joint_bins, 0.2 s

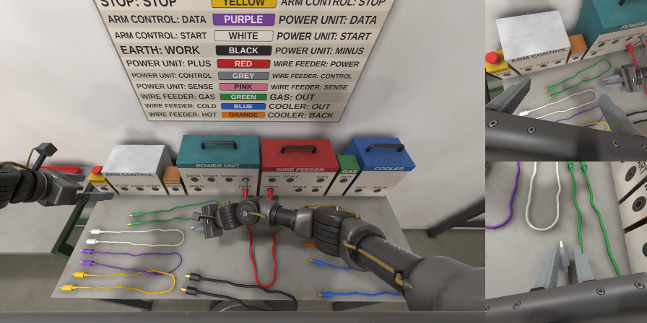R joints 39 -1 -86 61 -24 -18 9, 444 171 36, 17 66 -73, 91 18 37, 24. L joints 3 76 -4 127 -62 -15 91, 440 416 315, 50 -28 -82, -48 -88 0, 110. Torso joints 930. Base. Head 0 51. Camera 126 0 820, 62 0 -78, 0 -100 0

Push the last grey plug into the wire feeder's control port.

126 126 127 121 131 132 125 56 128 128 128 128 128 128 128 255 128 128 128 128 128 128
